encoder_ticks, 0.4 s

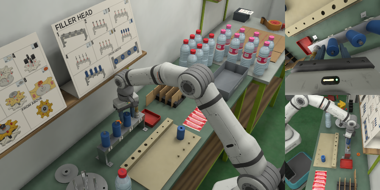R joints 57 40 79 0 61 -166, 401 -528 150, -1 0 -100, 95 33 -1, 47. Torso joints 523. Base. Camera 589 449 1084, -21 -75 -63, -96 27 -1
2697,2508,2948,2045,2737,160,47,523,0,0,2048

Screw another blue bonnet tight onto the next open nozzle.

2697,2508,2950,2045,2736,158,0,523,0,0,2048
